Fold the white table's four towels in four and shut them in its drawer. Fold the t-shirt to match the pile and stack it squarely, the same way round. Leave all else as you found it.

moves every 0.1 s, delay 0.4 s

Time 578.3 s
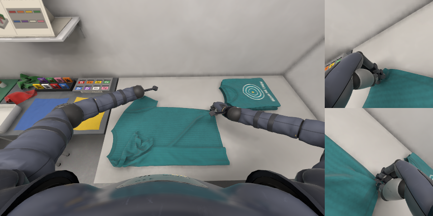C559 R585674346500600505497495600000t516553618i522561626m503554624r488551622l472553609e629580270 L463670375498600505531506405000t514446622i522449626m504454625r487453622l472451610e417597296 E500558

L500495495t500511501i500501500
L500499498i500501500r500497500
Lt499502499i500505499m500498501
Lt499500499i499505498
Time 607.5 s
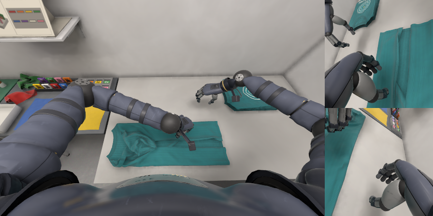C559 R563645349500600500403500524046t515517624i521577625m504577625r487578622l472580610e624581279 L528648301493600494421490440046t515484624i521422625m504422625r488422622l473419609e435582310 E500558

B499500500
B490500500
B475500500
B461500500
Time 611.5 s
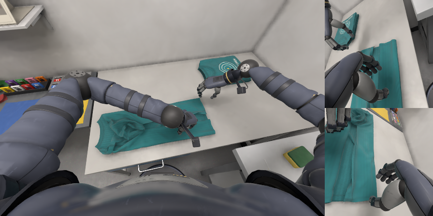C559 R563632350500600500403500523046t515517624i521577625m504577625r487578622l472580610e626576280 L529634301493600495420491440046t515484624i521422625m504422625r488422622l473419609e436574313 E500558

Re501514501 Le501509503
Re501514501 Le501508502
Re501513501 Le500507502
R500500500e501513502 L500500500e500507502
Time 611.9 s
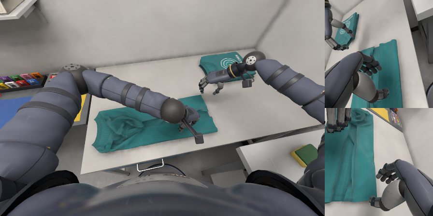C559 R563623350500600500403500523046t515517624i521577625m504577625r487578622l472580610e627573280 L529625301493600495420491440046t515484624i521422625m504422625r488422622l473419609e436569315 E500558

Re501513502 Le501507502
L500500500
Re500508501 Le500505501
hold
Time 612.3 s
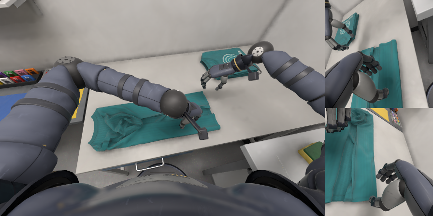C559 R563613350500600500403500523046t515517624i521577625m504577625r487578622l472580610e627570280 L529616301493600495420491440046t515484624i521422625m504422625r488422622l473419609e436563316 E500558

Re499508501 L499502499e500505500
R499500500e500505501 Le500503500
L500501500
hold
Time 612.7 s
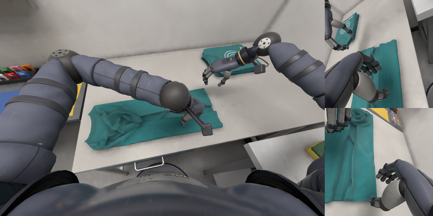C559 R563607350500600500403500523046t515517624i521577625m504577625r487578622l472580610e627567281 L529610302493600495420491440046t515484624i521422625m504422625r488422622l473419609e436559316 E500558

hold
hold
R500501500
E500490
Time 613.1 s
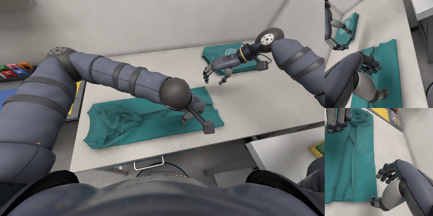C559 R562604350500600500403500523046t515517624i521577625m504577625r487578622l472580610e627566281 L529607301493600495420491440046t515484624i521422625m504422625r488422622l473419609e436557316 E500558

E500474
E500465
E500471
hold
R500500500
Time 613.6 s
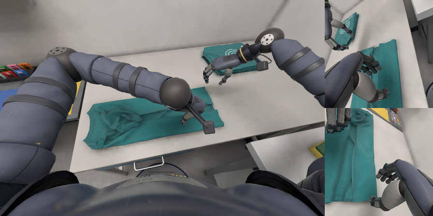C558 R563605350500600500403500523046t515517624i521577625m504577625r487578622l472580610e627567281 L529607301493600495420491440046t515484624i521422625m504422625r488422622l473419609e436558316 E500558

hold
hold
hold
hold
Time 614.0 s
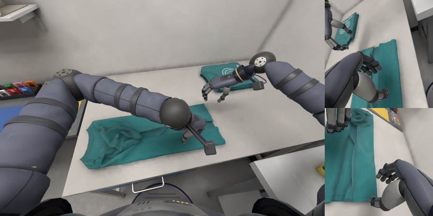C551 R562607348500600500403500523046t515517624i521577625m504577625r487578622l472580610e627569280 L529610300493600495420491440046t515484624i521422625m504422625r488422622l473419609e436560315 E500550

R500500502500498500500 L512500504500502499500
R501502505500495500500 L525501508501505499500
R502505508500493500500 L536504510501507499500
R502509509500491500500 L542507512501509498500
R501512510500490500500 L542510513501510497500
R501515509500491500500 L539513512501510497500e529508497
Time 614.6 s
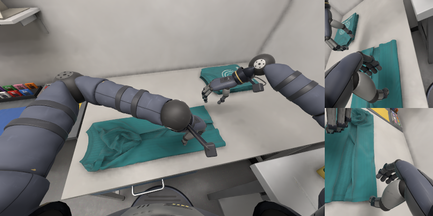C551 R563607349500600500402500522046t515517624i521577625m504577625r487578622l472580610e627570280 L531610301493600495420492441046t515484624i521422625m504422625r488422622l473419609e437561315 E500550

R500518508500491500500 L536515510502509497500e527509496
R500520507500490500500 L533517509502509497500
R500522506500490500500 L530519507501510497500e520523493
R500524506500491500500 L528521506501510497500e519527491
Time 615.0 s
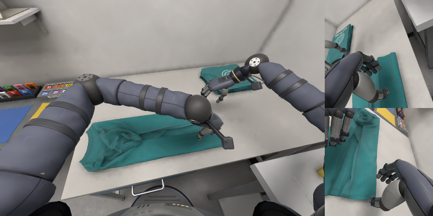C551 R563611353500600500400500509046t515517624i521577625m504577625r487578622l472580610e623572285 L548613306495600497412494452046t515484624i521422625m504422625r488422622l473419609e450563315 E500550

R499527506500491500500 L524525505501509498500
R499529505500491501500 L520528504501509500500e518523489
R499526503500493501500 L515526503500507500500e515524489
R500520502500495501500 L509521502500505500500e509519491
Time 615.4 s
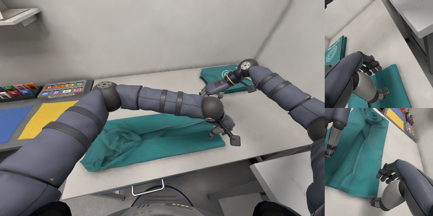C551 R563620356500600500400500494046t515517624i521577625m504577625r487578622l472580610e618575289 L563621310498600499406497465046t515484624i521422625m504422625r488422622l473419609e461570313 E500550

R500510501 L503511501e504508496
L500503500
hold
L500500499
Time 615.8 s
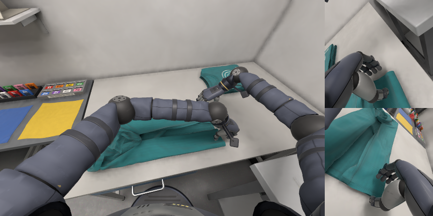C551 R563632358499600499402498482046t515517624i521577625m504577625r487578622l472580610e612580293 L572632312498600499403498478046t515484624i521422625m504422625r488422622l473419609e469579308 E500550

hold
hold
hold
hold
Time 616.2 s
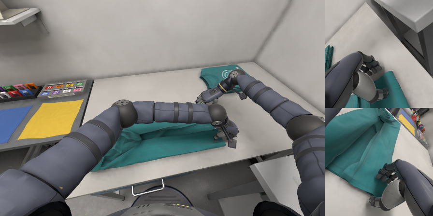C551 R563635358498600499402498479046t515517624i521577625m504577625r487578622l472580610e611581294 L573635313498600500402498480046t515484624i521422625m504422625r488422622l473419609e470582307 E500550

hold
R499509500t500499500m500501500l500501500 L499509499500500499500
R498517500 L498517499500500497500
R499513499 L498513500
R500504500
Ri500501501
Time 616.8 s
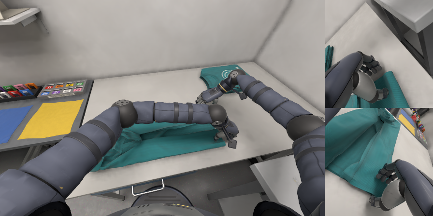C551 R563635358498600499402498480046t515517624i521577625m504577625r487578622l472580610e611581294 L573635313499600500402499480046t515484624i521422625m504422625r488422622l473419609e470582307 E500550

hold
hold
R499501500t501501500r500497500l500497500 Lr500503500l500503500
Rt501507500i500497500m500499500r500494500l500494500 L499501500t500494500i500503500m500502500r500506500l500506500
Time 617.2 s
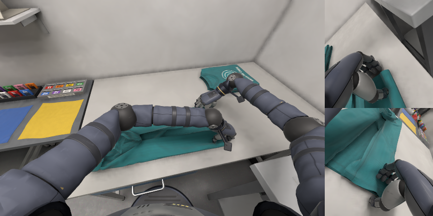C551 R563639358498600499402498480046t514516624i521577625m504578625r487578622l472580610e610583294 L573639312501600500402501480046t515483624i521422625m504422625r488422622l473419609e469585307 E500550

R499502500t500503500m500497500r500497500l500499500 Lt500497500m500503500r500503500l500503500
R498502500t501508499i500495499m500498500r500496500l500496500 L498501500t500492499i500504499r500504500l500504500
R498502500500500499500t501520495i500488498m500494499r500497500l500496500 L498501500t502479495i499511498m500506498r500503500l500503500
R498502500t500503500i500496500m500496500l500496500 Lt500497500i500504500m500505500r500504500l500504500
R499501500t499498501i500498501m500496501r500498500l500497500 L499501500t500501501i500502501
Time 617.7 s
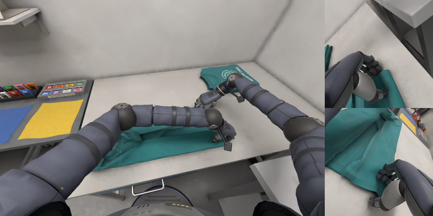C551 R562639358498600499402498480045t515517624i521576625m504578625r487575622l472578610e610583294 L573639312501600500402501480045t515483624i521423625m504423625r488424622l473422609e469585307 E500550

R499501499t499495503i500498501m500497501r500497500l500497500 L498500500t500494499i500503500m500503500r500504500l500504500
Rm500496501 L498501500t502474491i499514496m500507497r500504500l500504500
R498502500500500499500t501510498i500495499m500497499r500495500l501495500 L498501500t505461482i499522493m500511496r500504500l500504500
R498502500t503528490i500486496m500492497r500494500l501494500 L498500500i500518494m500510497r500504500l500504500
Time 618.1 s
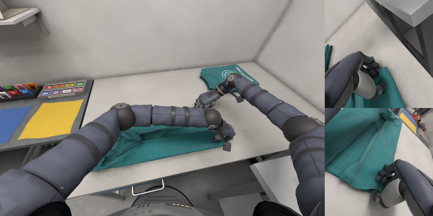C551 R562639358498600499402498480024t516532622i521569624m504572624r487571622l472573610e610583294 L572639312501600500402501480023t516469622i521432624m504429624r488429622l473427609e468585307 E500550

Rt505540481i499479492m500488495r500494500l500494500 L498500500t503479489i500515495m500508498r500504500l500504500
R499502499t504533483i499480493 Li500517494m501507499r500504500l500505500
R498501499t503523487i499484494m500492498r500497500l500497500 L499500500t503480489i499519493m501508498r500504500l500505500
R498500499501500499500i499482493r500497500l500497500 L498500499i499520493m501509498r500504500l500504500
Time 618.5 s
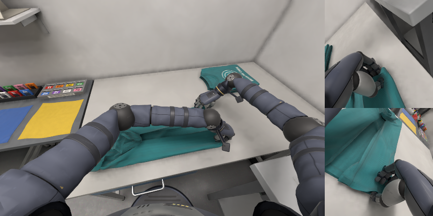C551 R561639358498600499402498480025t515527624i521566625m504568625r487568622l472570610e610583294 L571639312501600500402501480001t517454618i520440623m504436623r488433622l473431609e467585307 E500550

R498501500t504523487i499481493m500494499r500497500l500497500 L498500499500500501500t502479488r500504500l500503500
R498501500t504524486i500480492m501493498r500496500l500496500 L498500500t503477487i498521492m500509497l500502500
R498501500t505525486i501479492m501493498 L498500500t503476486i498522491m500510496r500503500l499502500
R498502500t505526485i501478491m501492498r500497500l500497500 L498501500l499502500
